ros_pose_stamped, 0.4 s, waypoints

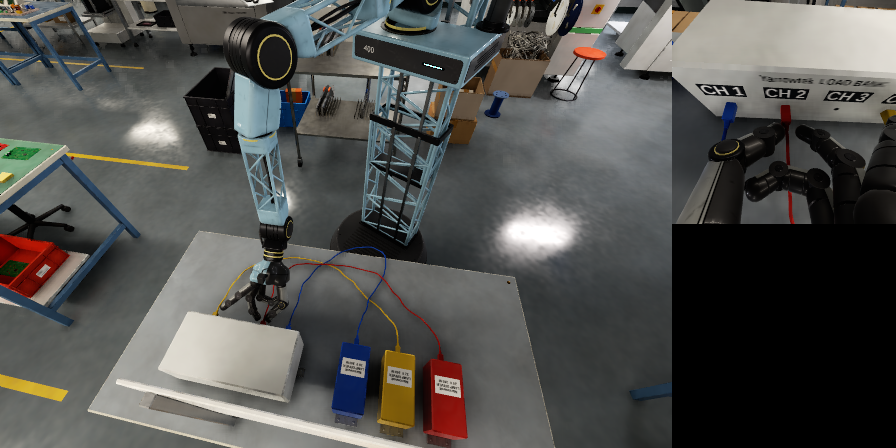R 837 55 856, 67 35 -65, 46 -89 0, 13, tips 0 -10 175, 30 127 155, 0 26 179, -30 -25 119. Base. Camera 947 442 1712, -48 -40 -78, -62 78 -2
pose: {position: {x: 0.8366, y: 0.0545, z: 0.8555}, orientation: {x: -0.883, y: -0.218, z: -0.405, w: 0.099}}
gripper: {position: 0.0131}
thumb: {thumb_x: 0.0000, thumb_y: -0.0104, thumb_z: 0.1747}
index: {index_x: 0.0303, index_y: 0.1269, index_z: 0.1549}
middle: {middle_x: 0.0000, middle_y: 0.0260, middle_z: 0.1785}
ring: {ring_x: -0.0303, ring_y: -0.0254, ring_z: 0.1187}
base: {forward: 0.0000, left: 0.0000, turn_left: 0.000}

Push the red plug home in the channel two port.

pose: {position: {x: 0.8379, y: 0.0555, z: 0.8545}, orientation: {x: -0.884, y: -0.213, z: -0.405, w: 0.100}}
gripper: {position: 0.0232}
thumb: {thumb_x: 0.0000, thumb_y: -0.0199, thumb_z: 0.1772}
index: {index_x: 0.0303, index_y: 0.1275, index_z: 0.1543}
middle: {middle_x: 0.0000, middle_y: 0.0258, middle_z: 0.1786}
ring: {ring_x: -0.0303, ring_y: -0.0250, ring_z: 0.1185}
base: {forward: -0.0005, left: 0.0000, turn_left: 0.000}
